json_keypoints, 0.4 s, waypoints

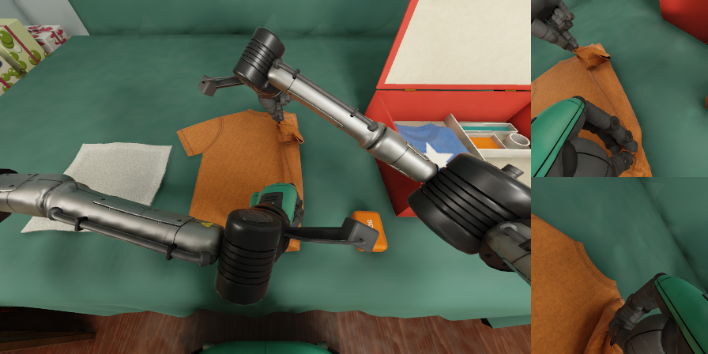R 706 -30 85, -1 -27 -96, 100 -2 0, 0, tips 16 49 121, 18 56 126, 6 50 123, -10 43 56, -22 42 51. L 445 -52 56, -1 -26 -96, -100 2 0, 0, tips 17 -44 123, 28 -52 125, 8 -52 124, -10 -43 56, -22 -41 51. Base. Head 0 27. Camera 295 0 434, 56 0 -83, 0 -100 0
{"right": {"points": [706.7, 1.9, 201.0, 695.5, -30.1, 85.5, 715.5, -30.5, 85.4], "thumb": [16.5, 49.3, 120.9], "index": [18.4, 56.0, 125.7], "middle": [6.0, 49.9, 123.4], "ring": [-10.4, 43.0, 55.9], "little": [-21.9, 41.6, 51.3]}, "left": {"points": [446.1, -20.6, 172.1, 435.5, -52.2, 56.4, 455.5, -52.6, 56.4], "thumb": [17.3, -43.7, 122.5], "index": [28.3, -52.4, 125.4], "middle": [8.4, -51.8, 124.1], "ring": [-9.8, -43.2, 55.8], "little": [-21.9, -41.4, 50.6]}, "base": [0.0, 0.0, 0.000], "head": [-0.001, 0.479]}

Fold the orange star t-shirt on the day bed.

{"right": {"points": [707.1, 36.9, 179.0, 696.9, -0.9, 65.2, 716.9, -1.3, 65.3], "thumb": [19.3, 72.0, 108.1], "index": [19.5, 36.8, 117.6], "middle": [4.7, 38.0, 116.0], "ring": [-10.6, 43.3, 55.5], "little": [-21.3, 40.8, 51.7]}, "left": {"points": [444.1, -1.9, 161.7, 433.4, -38.9, 47.6, 453.4, -39.3, 47.6], "thumb": [19.3, -71.9, 107.3], "index": [19.5, -36.3, 117.9], "middle": [4.6, -38.4, 116.3], "ring": [-10.0, -42.6, 56.4], "little": [-21.1, -41.0, 51.1]}, "base": [0.1, -0.1, 0.000]}
